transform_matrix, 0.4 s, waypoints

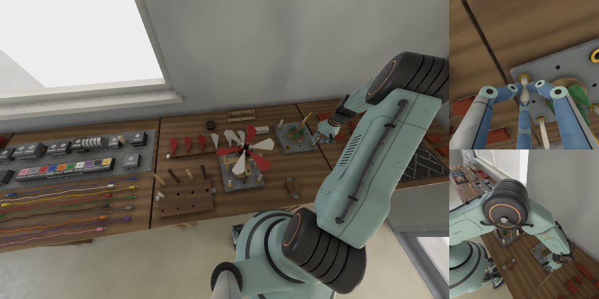R 425 -373 69, 2 0 -100, 76 64 2, 6, tips 0 -10 144, 10 7 144, -9 6 144. Base. Camera 33 201 755, 51 -8 -86, -15 -99 0
matrix: -0.645 0.764 0.021 0.425 0.764 0.645 0.003 -0.373 -0.011 0.018 -1.000 0.069; gripper: 0.006; thumb: 0.000 -0.010 0.144; index: 0.010 0.007 0.144; middle: -0.009 0.006 0.144
base: 0.000 0.000 0.000

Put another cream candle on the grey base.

matrix: -0.644 0.765 0.017 0.425 0.765 0.644 0.006 -0.372 -0.006 0.017 -1.000 0.064; gripper: 0.000; thumb: 0.000 -0.004 0.141; index: 0.001 0.001 0.138; middle: 0.000 0.000 0.138
